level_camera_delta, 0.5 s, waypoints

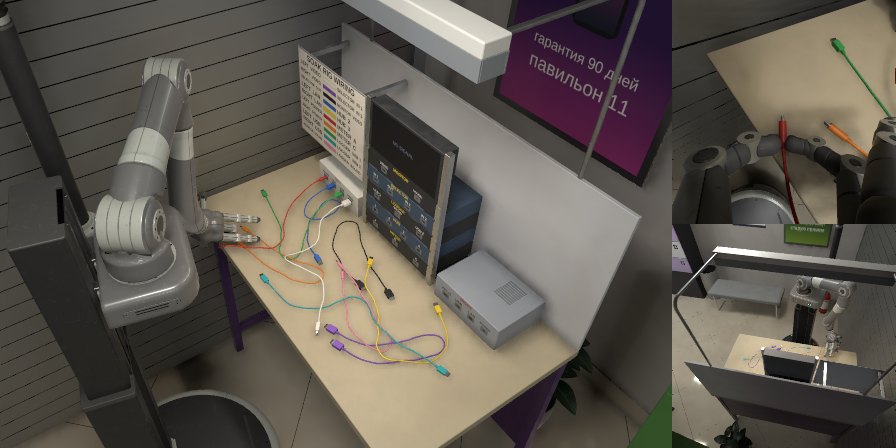R -374 1330 1378, 16 76 63, 99 -13 -9, 4, tips 0 -16 157, 30 122 160, 0 11 160, -30 121 160. Camera 1338, 0 69 73, 100 0 0

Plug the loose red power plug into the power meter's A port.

R500501500500500500496t500502499i500488509m500495497r500491507
